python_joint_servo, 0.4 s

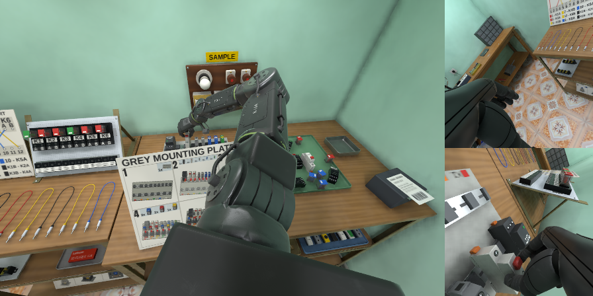R joints 32 98 -68 77 -34 22 94, 401 -656 887, 14 -33 -93, 93 38 1, 6, tips 14 26 104, 14 51 105, 5 38 52, -9 36 47, -18 35 43. L joints 140 61 -123 114 87 -68 52, 507 256 1162, 0 0 -100, -100 0 0, 81, tips 13 10 103, 18 -89 104, 3 -90 105, -11 -90 102, -24 -88 86. Torso joints 731. Base. Head -75 43. Camera 74 -82 1406, 19 -71 -68, -97 -26 0
right.servo_j([0.560, 1.703, -1.186, 1.346, -0.587, 0.380, 1.643])
right.gripper.move(0.006)
right.move_thumb(0.014, 0.026, 0.104)
right.move_index(0.014, 0.051, 0.105)
right.move_middle(0.005, 0.038, 0.052)
right.move_ring(-0.009, 0.036, 0.047)
right.move_little(-0.018, 0.035, 0.043)
left.servo_j([2.452, 1.059, -2.143, 1.994, 1.526, -1.190, 0.911])
left.gripper.move(0.081)
left.move_thumb(0.013, 0.010, 0.103)
left.move_index(0.018, -0.089, 0.104)
left.move_middle(0.003, -0.090, 0.105)
left.move_ring(-0.011, -0.090, 0.102)
left.move_little(-0.024, -0.088, 0.086)
torso.move(0.731)
base.move(0.000, 0.000, 0.000)
head.move(-1.309, 0.751)

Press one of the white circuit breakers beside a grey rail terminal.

right.servo_j([0.569, 1.686, -1.187, 1.316, -0.583, 0.415, 1.593])
right.gripper.move(0.000)
right.move_thumb(0.015, 0.052, 0.093)
right.move_index(0.018, 0.026, 0.093)
right.move_ring(-0.009, 0.036, 0.046)
